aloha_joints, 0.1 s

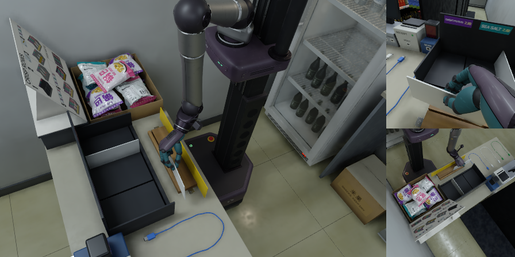R joints -31 68 5 114 5 -48 38, 431 305 946, 1 50 -86, 100 -2 0, 0, tips 15 38 124, 23 53 125, 7 51 126, -10 43 56, -22 41 52. Torso joints 919. Base. Camera 683 838 1896, -32 -55 -77, -90 42 8
[-0.550, 1.182, 0.087, 1.984, 0.087, -0.836, 0.661, 0.00, 0.015, 0.038, 0.124, 0.023, 0.053, 0.125, 0.007, 0.051, 0.126, -0.010, 0.043, 0.056, -0.022, 0.041, 0.052, 0.919, 0.000, 0.000, 0.000]

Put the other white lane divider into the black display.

[-0.592, 1.159, 0.084, 1.962, 0.306, -0.807, 0.658, 0.00, 0.016, 0.048, 0.121, 0.022, 0.049, 0.124, 0.006, 0.047, 0.124, -0.010, 0.042, 0.057, -0.022, 0.041, 0.051, 0.919, 0.000, 0.000, 0.000]
